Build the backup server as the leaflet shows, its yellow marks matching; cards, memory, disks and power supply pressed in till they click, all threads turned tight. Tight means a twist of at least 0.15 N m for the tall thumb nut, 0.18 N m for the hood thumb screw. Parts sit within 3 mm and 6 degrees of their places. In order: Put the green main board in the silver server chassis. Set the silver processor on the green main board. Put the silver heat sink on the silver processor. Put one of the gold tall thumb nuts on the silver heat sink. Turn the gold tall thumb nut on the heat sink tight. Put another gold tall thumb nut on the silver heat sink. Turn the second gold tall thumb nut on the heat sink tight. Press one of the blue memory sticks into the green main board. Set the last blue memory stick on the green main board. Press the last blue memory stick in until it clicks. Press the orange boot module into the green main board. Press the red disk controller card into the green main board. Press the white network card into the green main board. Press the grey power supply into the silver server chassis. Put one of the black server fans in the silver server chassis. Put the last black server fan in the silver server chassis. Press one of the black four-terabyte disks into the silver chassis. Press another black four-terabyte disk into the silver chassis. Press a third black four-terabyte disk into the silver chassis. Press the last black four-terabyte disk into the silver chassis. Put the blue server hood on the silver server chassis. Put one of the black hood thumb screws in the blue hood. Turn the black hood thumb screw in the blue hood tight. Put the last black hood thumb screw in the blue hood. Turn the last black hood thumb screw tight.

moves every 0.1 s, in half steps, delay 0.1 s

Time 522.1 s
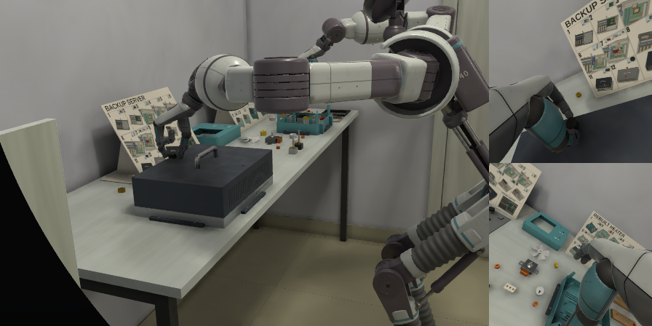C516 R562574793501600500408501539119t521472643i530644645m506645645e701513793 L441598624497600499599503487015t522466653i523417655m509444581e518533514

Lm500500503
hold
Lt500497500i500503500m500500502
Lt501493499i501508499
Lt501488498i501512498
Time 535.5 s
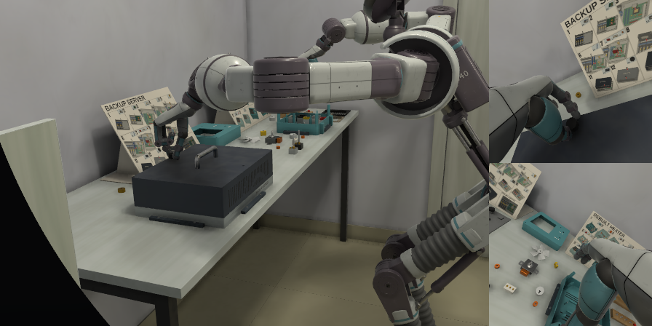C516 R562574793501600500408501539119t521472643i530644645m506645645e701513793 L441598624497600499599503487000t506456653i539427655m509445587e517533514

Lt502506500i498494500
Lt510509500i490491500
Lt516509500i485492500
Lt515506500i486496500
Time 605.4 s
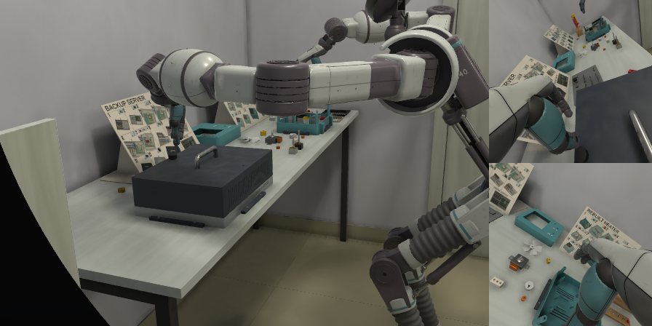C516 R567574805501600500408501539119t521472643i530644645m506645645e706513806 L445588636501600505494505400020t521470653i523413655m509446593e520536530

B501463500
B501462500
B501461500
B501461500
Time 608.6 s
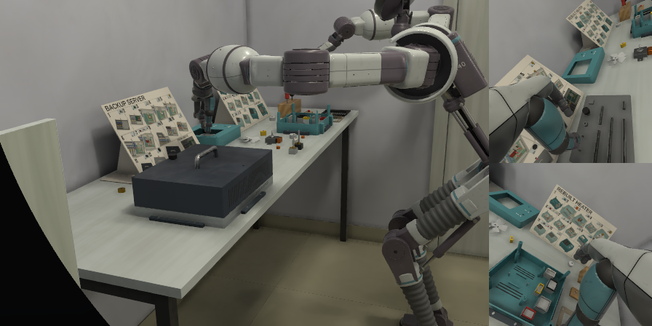C516 R584574851501600500408501539119t521472643i530644645m506645645e723513851 L461594693500600504539504408021t521471653i523413654m509446593e538534575

L498516534501464503500
L498516534502464501500
L495516535500462500500e482488524
L495516535499462502500e480486528
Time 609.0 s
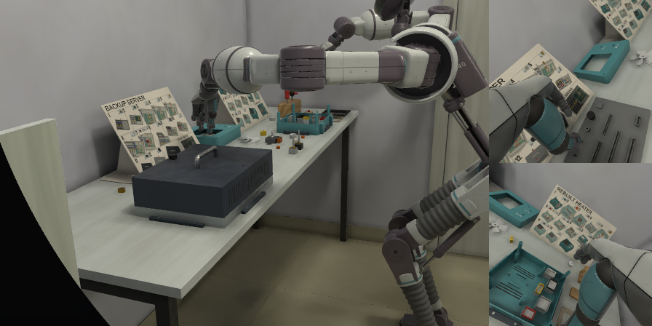C516 R584574851501600500408501539119t521472643i530644645m506645645e723513851 L461597700498600504562505421021t521471653i523412654m509446593e535532578

L495518535499462502500e478490531
L497518536499462502500e476494535
L495520535499462502500e473496540
L495518535499462502500
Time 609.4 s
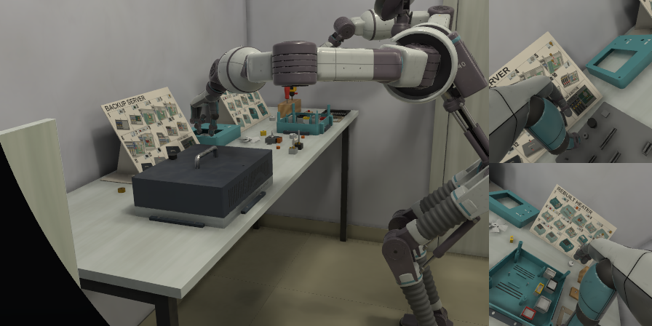C516 R584574851501600500408501539119t521472643i530644645m506645645e723513851 L460601707497600503581504441021t521471653i523412654m509446593e531530585

L497520536499464502500
L496522533499464502500
L496530528499470502500
L497538520499478502500
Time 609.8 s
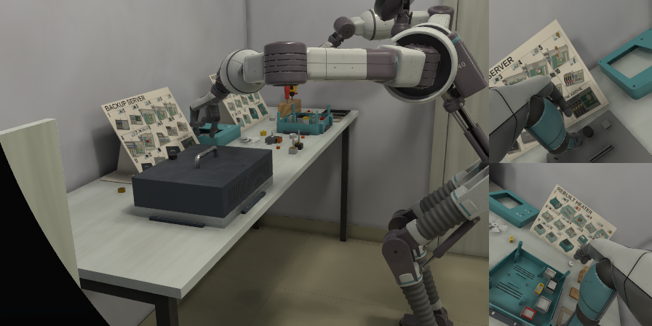C516 R584574851501600500408501539119t521472643i530644645m506645645e723513851 L459605714496600502593505464021t521471653i523412654m509446593e526531594

L498540511499488502500e488512523
L501536503e493506515
L501520498e499504502
L501508498500500500500
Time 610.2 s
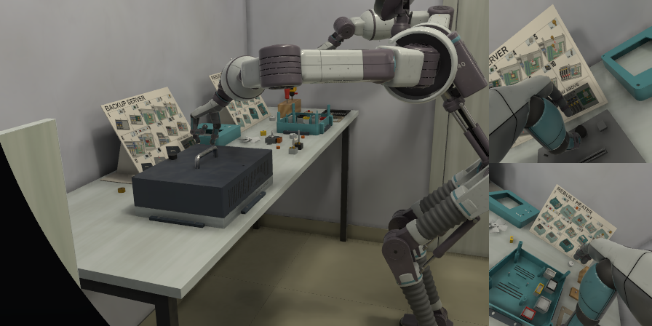C516 R584574851501600500408501539119t521472643i530644645m506645645e723513851 L459612716495600501596505471021t521471653i523412654m509446593e523533600

hold
hold
L499512502
L499524502
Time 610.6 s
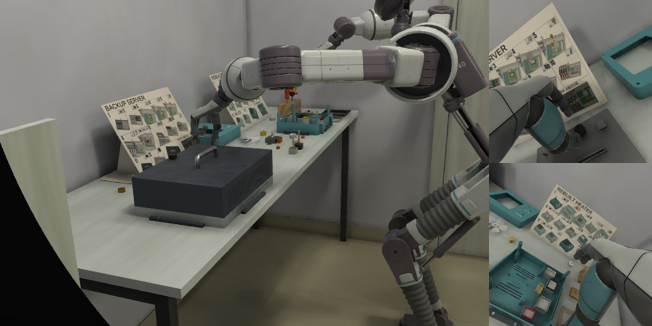C516 R584574851501600500408501539119t521472643i530644645m506645645e723513851 L459613716495600501596505471021t521471653i523412654m509446593e523534600

L499536502
L500538500
L500534500
L500524500
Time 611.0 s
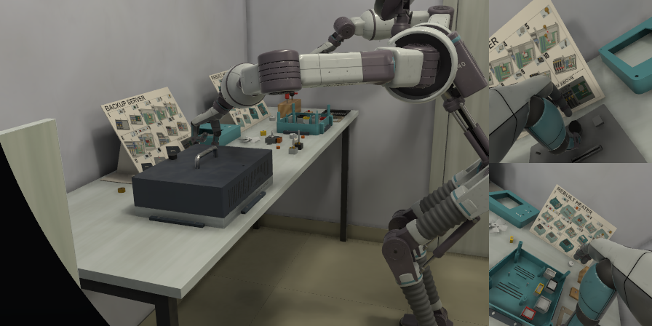C516 R584574851501600500408501539119t521472643i530644645m506645645e723513851 L458620716495600501596505471021t521471653i523412654m509446593e522537601

L500514500
hold
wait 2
Lt500497500i500502500
Lt500495500i500503500
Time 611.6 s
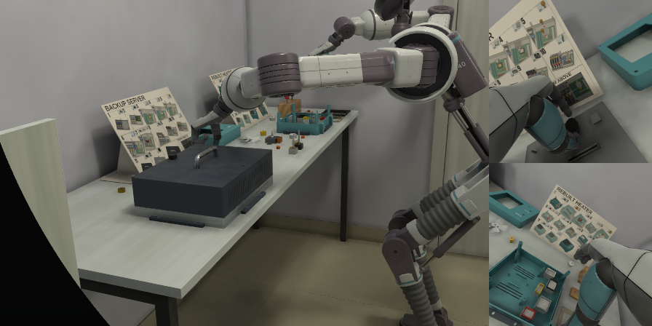C516 R584574851501600500408501539119t521472643i530644645m506645645e723513851 L458623716495600501596505471021t521471653i523413654m509446593e522539601

hold
Lt500496500i500503500
Lt500496500i500503500
Li500503500
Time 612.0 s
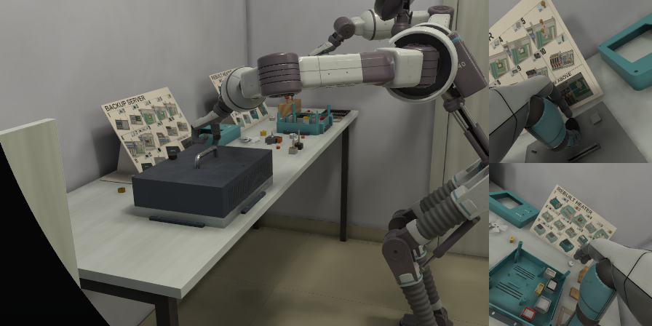C516 R584574851501600500408501539119t521472643i530644645m506645645e723513851 L458623716495600501596505471014t521466653i523416654m509446593e522539601

Lt500497500i500503500
Lt500496500i500503500
Lt500499500i500501500
Lt500496499i500504499m500500498
Lt501492498i501508498m500501496
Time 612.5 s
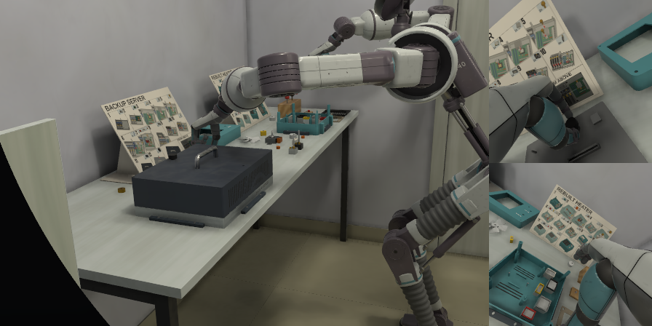C516 R584574851501600500408501539119t521472643i530644645m506645645e723513851 L458623716495600501596505471011t521463653i523418655m509446593e522539601

Lt501491497i501509498
Lt501490497i502510498m500500496
Li501509498m500500496
Lm500500496
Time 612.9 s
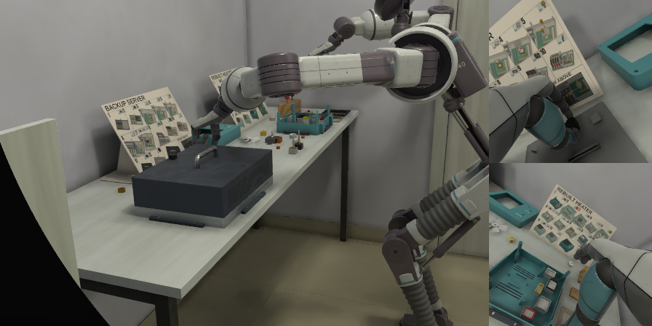C516 R584574851501600500408501539119t521472643i530644645m506645645e723513851 L458623716495600501596505471009t522462653i523419654m509447588e522539601

Lm500500496
Lm500500496
L500490500e500490500
L500474500m500500496e501482498
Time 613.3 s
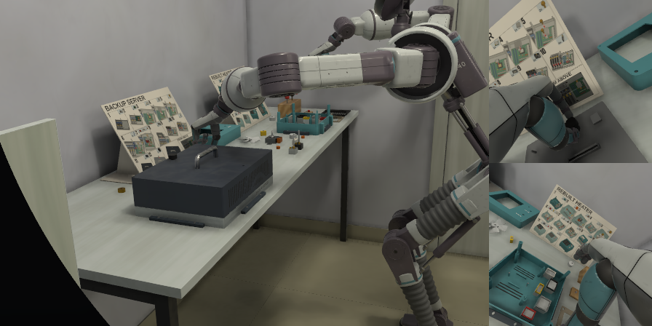C516 R584574851501600500408501539119t521472643i530644645m506645645e723513851 L458623716495600501596505471009t522462653i523419654m509446583e522539601

L500452500e503474495
L500434500e505472492
L501414498m500498499e506460494
L503402495
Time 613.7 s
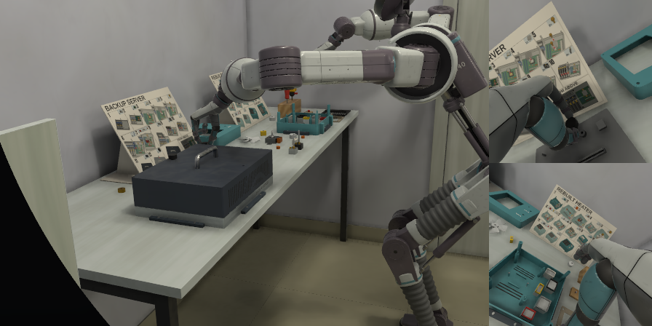C516 R584574851501600500408501539119t521472643i530644645m506645645e723513851 L458612716495600501596505471009t522462653i523419654m509446580e523534600

L507400478500498500500
L517416450
L524440423498496499500e541478431
L531462406e550488420
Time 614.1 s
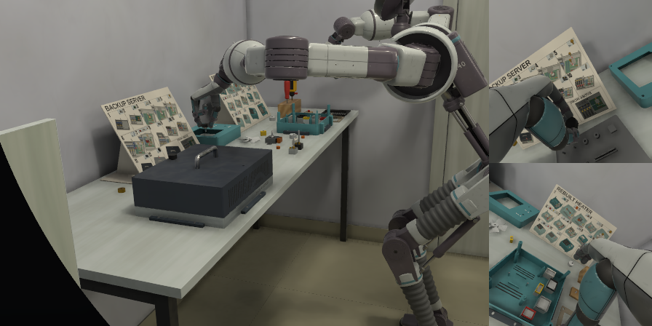C516 R584574851501600499408501539119t521472643i530644645m506645645e723513851 L461593709495600501596506472010t522462653i523419654m509445579e527527593

L533482398499496497500e557502413
L535494395499496497500
L535500395499496497500
L535502395498496499500
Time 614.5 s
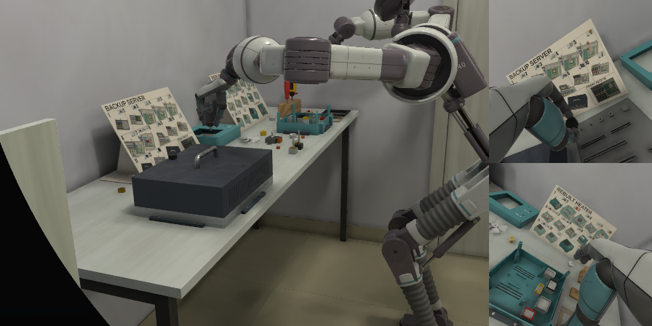C516 R584574851500600499408501539119t521472643i530644645m506645645e723513851 L468589688495600501597505475010t522462653i523419654m509445579e538527575

L534500396500496500500
L534500396e580522425
L534500396499496497500e582522429
L534498396499496497500e586526434
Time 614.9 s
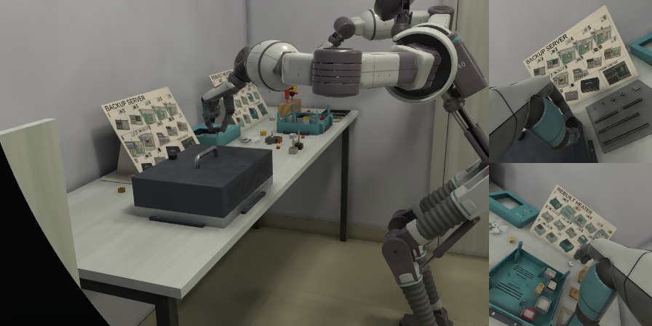C516 R584574851500600499408501539119t521472643i530644645m506645645e723513851 L474589667495600501597505477010t522462653i523419654m509445579e554533558

L534502396499496497500
L534498396498496499500
L534500396498496499500
L536498397500496500500
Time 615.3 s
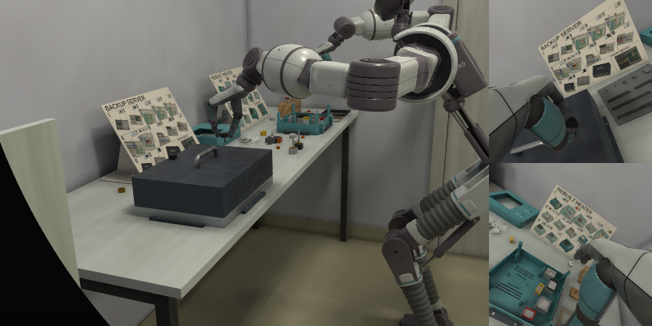C516 R584574851500600499408501539119t521472643i530644645m506645645e723513851 L482589645495600501598505480010t522462653i523419654m509445579e573539544

L534500396501496498500
L534500396499496497500e598540464
L534500396498496499500e596542471
L533498398500496500500e595538477
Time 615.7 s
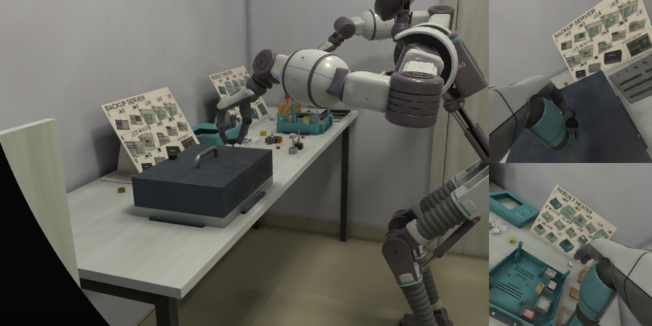C516 R584574851500600499408501539119t521472643i530644645m506645645e723513851 L489589623496600501598504483010t522462653i523419654m509445579e594547535

L532500404e589534482
L530502415498496499500e573528489
L522510438e554520493
L511520467
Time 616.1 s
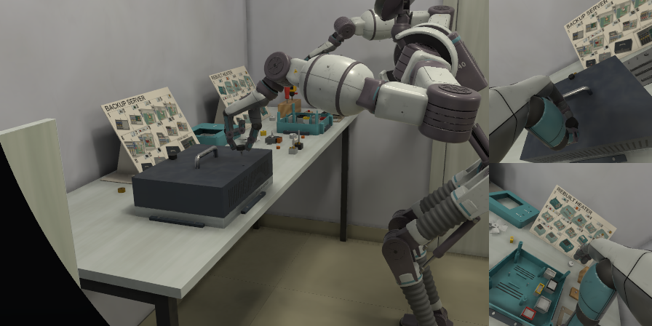C516 R584574851500600499408501539119t521472643i530644645m506645645e723513851 L495589604496600501599505485010t522462653i523419654m509445579e612554531

L501520487
L499516497
hold
hold
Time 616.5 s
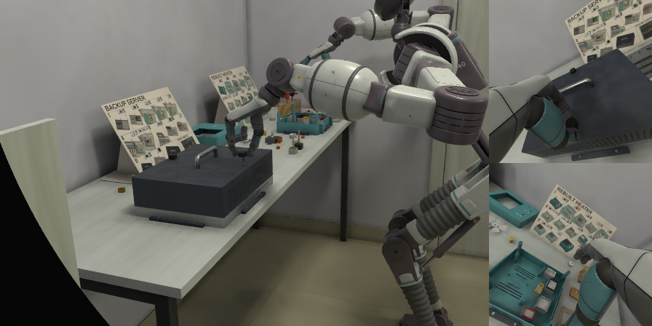C516 R584574851501600500408501539119t521472643i530644645m506645645e723513851 L496592602496600500599504485010t522462653i523419654m509445579e617555530

hold
L500502500
L500506500
L501510498502500501500
L501512498
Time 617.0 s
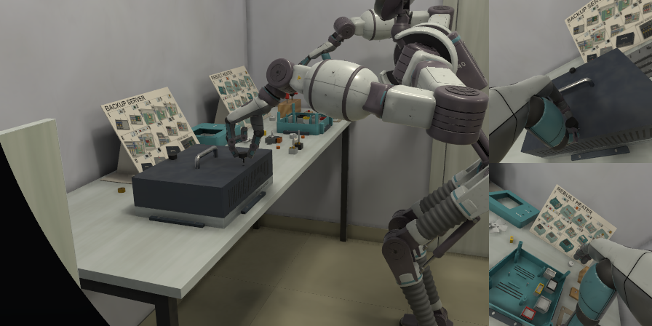C516 R584574851501600500408501539119t521472643i530644645m506645645e723513851 L496593602496600500599504485010t522462653i523419654m509445579e617555530

L498512499
L498510499
L500508500
L500508500
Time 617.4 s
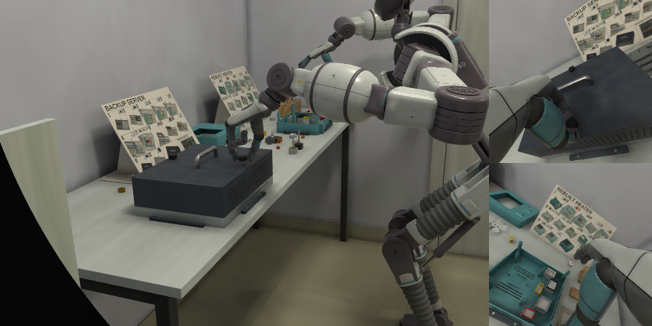C516 R584574851501600500408501539119t521472643i530644645m506645645e723513851 L496595601495600501599505485009t522462653i523419654m509445579e618555530

L500510500
L500510500
L502510501
L502506501
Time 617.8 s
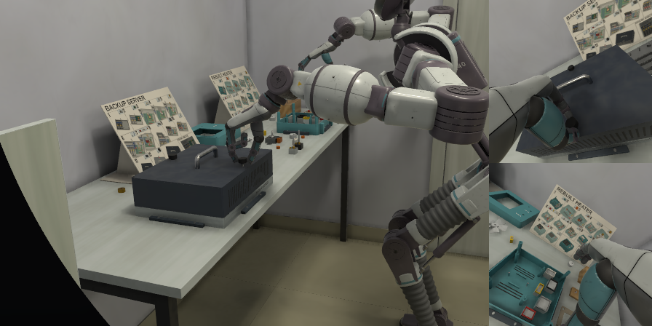C516 R584574851501600500408501539119t521472643i530644645m506645645e723513851 L495597601495600501599505485009t522461653i523419654m509445579e618555530

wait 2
L500500500
Lt501492498i501508498
Lt500500499i500500499m500500502
Lt500505500i500495500m500500503
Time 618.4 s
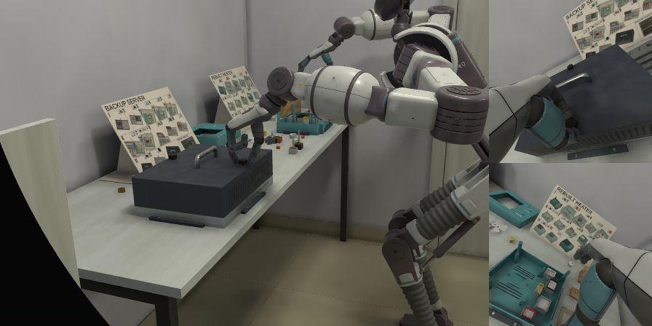C516 R584574851501600500408501539119t521472643i530644645m506645645e723513851 L496598601495600501599505485009t522462653i523419654m509445579e618555530

Lm500500504
Lm500500503
Lm500500503
hold
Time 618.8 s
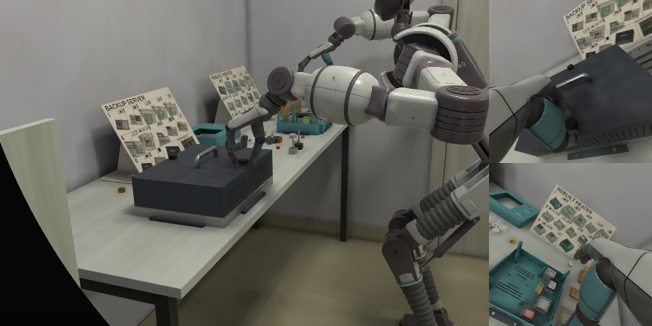C516 R584574851501600500408501539119t521472643i530644645m506645645e723513851 L496598601495600501599505485016t522466653i523415654m509445583e618555530

Lt500498500i500502500m500500502
Lt500494499i500506499
Lt501490499i501510499
Lt501489498i501511498m500500501
Lt499491498i502510498
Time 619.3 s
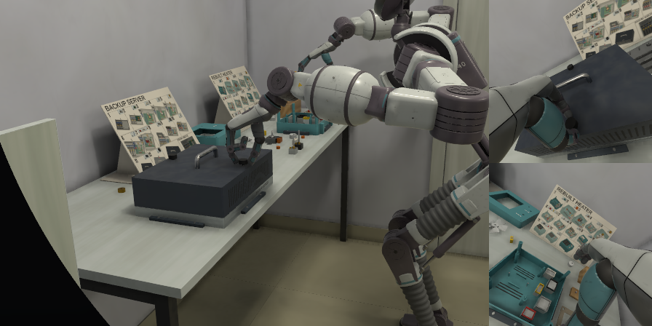C516 R584574851501600500408501539119t521472643i530644645m506645645e723513851 L496598601495600501599505485011t522463652i523419654m509445586e618555530

Lt497491498i503509498m500500501
Lt496490498i505510498m500500501
Lt495489498i506510498
Lt495488498i506511497
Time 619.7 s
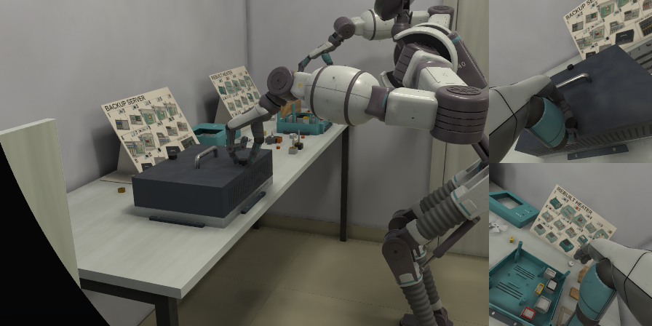C516 R584574851501600500408501539119t521472643i530644645m506645645e723513851 L496598602495600501599505485009t519462653i526420654m509445587e618555530

Lt495487498i505512497
Lt496487499i504512498
Lt498487499i503512498m500500501
Lt500487499i501511498
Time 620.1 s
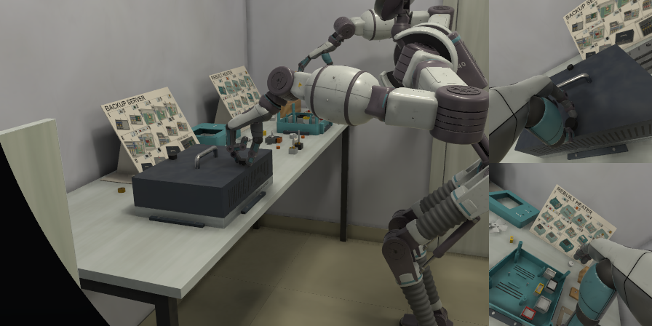C516 R584574851501600500408501539119t521472643i530644645m506645645e723513851 L496598602495600501599505485003t510458653i535424654m509445587e618555530

Lt496498500i503501500
Lt495501500i504498500
Lt497503500i503496500
Lt503506500i498493500
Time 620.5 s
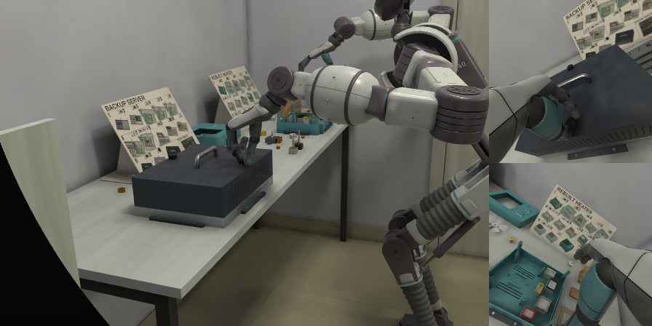C516 R584574851501600500408501539119t521472643i530644645m506645645e723513851 L496598602495600501599505485000t504455653i540427655m509445588e618555530

Lt511509500i490491500
Lt516509499i484492500
Lt514506499i486496500
Lt509499499i492502499
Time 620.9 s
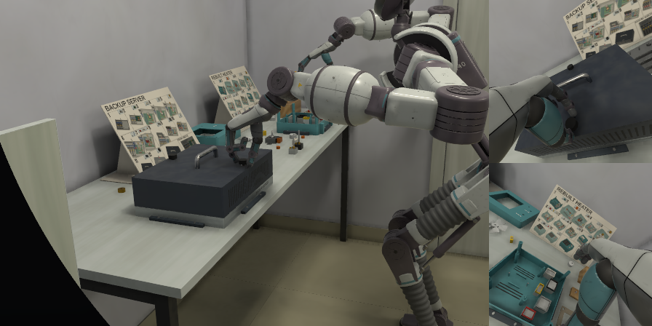C516 R584574851501600500408501539119t521472643i530644645m506645645e723513851 L496598601495600501599505485012t513463653i531417655m509445588e618555530

Lt504493499i498508499
Lt502489498i500511498
Lt499490498i501510498
Lt498491498i502509498
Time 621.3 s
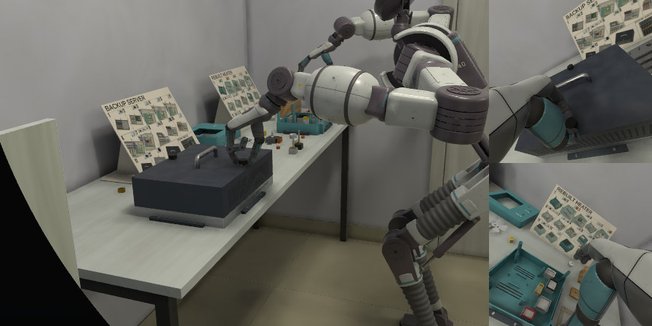C516 R584574851501600500408501539119t521472643i530644645m506645645e723513851 L496598601495600501599505485010t521462652i523419654m509445588e618555530

Lt497491498i504509498
Lt496490498i505510498
Lt495489499i506511498
Lt495488499i506512498
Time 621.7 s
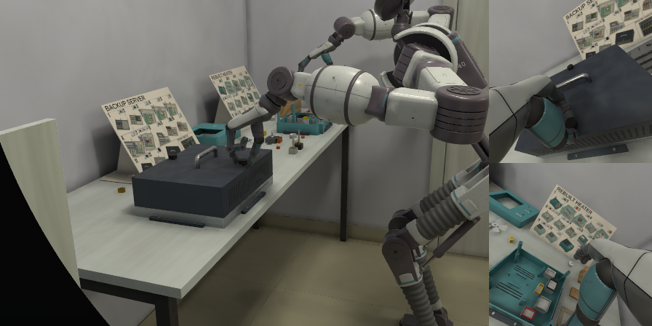C516 R584574851501600500408501539119t521472643i530644645m506645645e723513851 L496598602495600501599505485009t518461653i526420655m509445588e618555530

Lt495487498i505512497
Lt497486498i503512497
Lt499487498i501512497
Lt496496500i503503500
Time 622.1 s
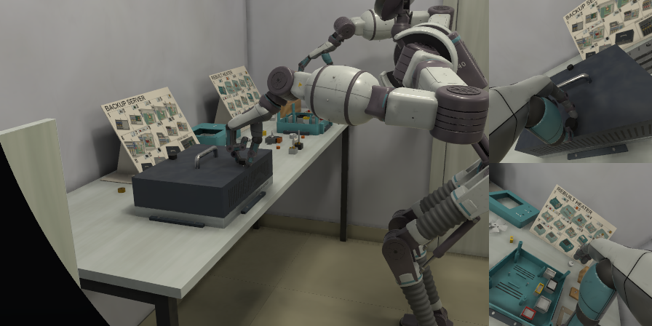C516 R584574851501600500408501539119t521472643i530644645m506645645e723513851 L496598602495600501599505485002t509457653i535425654m509445588e618555530

Lt495500500i505499500
Lt496501500i505498500
Lt500504500i500495500
Lt508508500i493492500
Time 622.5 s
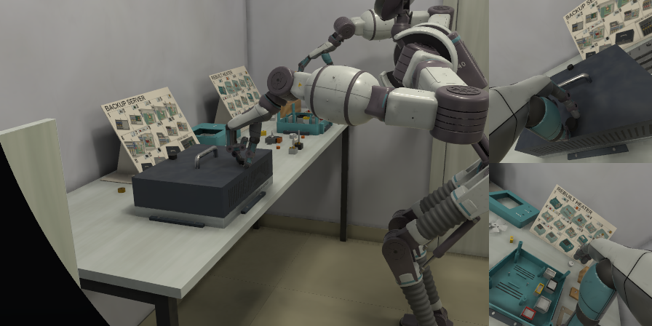C516 R584574851501600500408501539119t521472643i530644645m506645645e723513851 L496598601495600501599505485000t503456653i541426654m509445588e618555530

Lt515510500i486491500
Lt517508500i485493500
Lt511502499i489499499
Lt505495499i495506499
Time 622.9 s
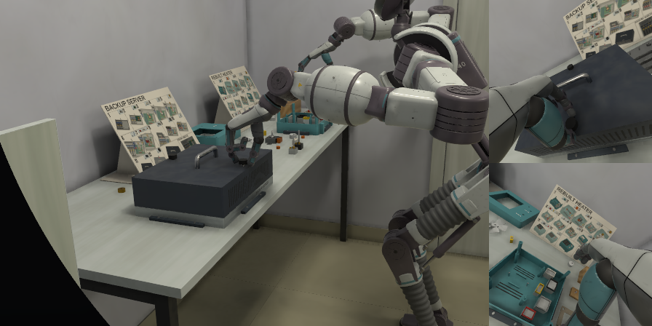C516 R584574851501600500408501539119t521472643i530644645m506645645e723513851 L496598601495600501599505485014t516465653i528416655m509445588e618555530

Lt502489498i499511499
Lt499489498i501511499
Li502509498
Lt498491498i504509498
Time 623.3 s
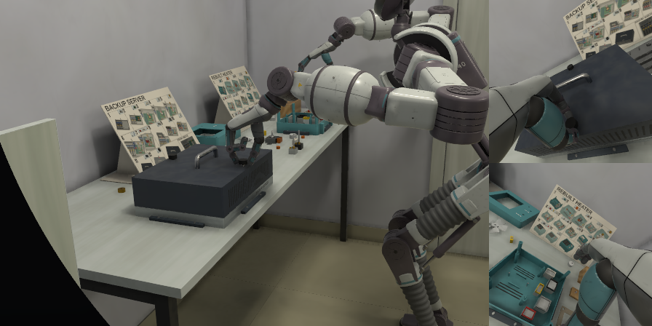C516 R584574851501600500408501539119t521472643i530644645m506645645e723513851 L496598601495600501599505485010t521462653i523419655m509445588e618555530

Lt497490498i505510498
Lt495489498i505510498
Lt495488498i506511497
Lt495487498i505512497
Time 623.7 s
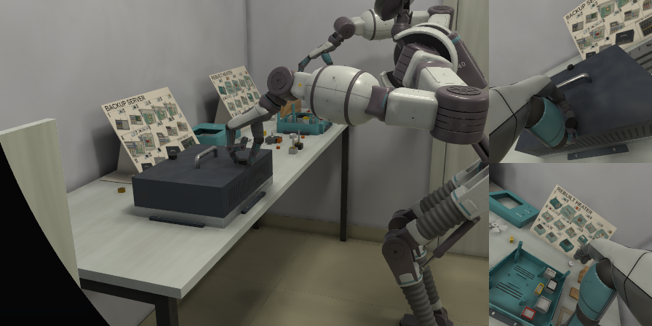C516 R584574851501600500408501539119t521472643i530644645m506645645e723513851 L496598601495600501599505485008t517461653i528420655m509445588e618555530

Lt496486498i504512497
Lt498487499i502512498
Lt496496500i503504500
Lt496498500i504501500
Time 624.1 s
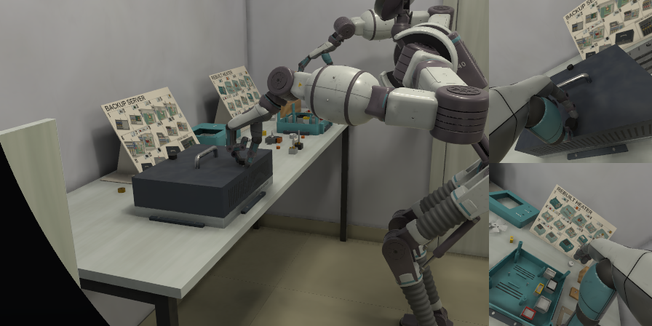C516 R584574851501600500408501539119t521472643i530644645m506645645e723513851 L496598602495600501599505485001t507456653i536425654m509445588e618555530

Lt496501500i505498500
Lt498502500i502496500
Lt505507500i496493500
Lt512509500i488491500
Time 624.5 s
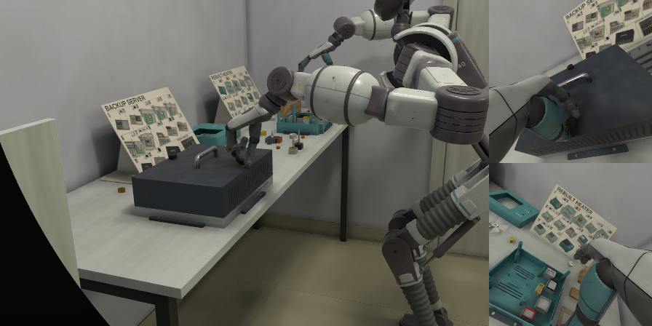C516 R584574851501600500408501539119t521472643i530644645m506645645e723513851 L496598601495600501599505485001t503456653i541425655m509445588e618555530

Lt517509500i485492500
Lt513504499i487497499
Lt508498499i493503499
Lt503491498i498509498
